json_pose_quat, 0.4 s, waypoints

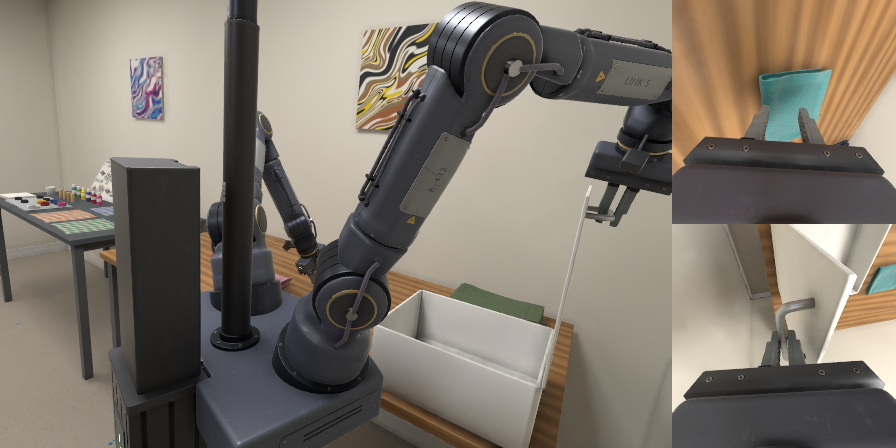R 467 -395 457, 37 23 -90, -28 95 13, 10. L 424 325 82, 47 -4 -88, 86 23 45, 42. Base. Camera -289 -577 550, 62 75 -23, 78 -62 8
{"right": {"position": [0.467, -0.395, 0.457], "rotation": [0.201, -0.122, 0.967, 0.095], "gripper": 0.010}, "left": {"position": [0.424, 0.325, 0.082], "rotation": [0.204, 0.605, 0.758, 0.136], "gripper": 0.042}, "base": [0.000, 0.000, 0.000]}

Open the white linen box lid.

{"right": {"position": [0.470, -0.411, 0.457], "rotation": [0.203, -0.115, 0.966, 0.110], "gripper": 0.007}}
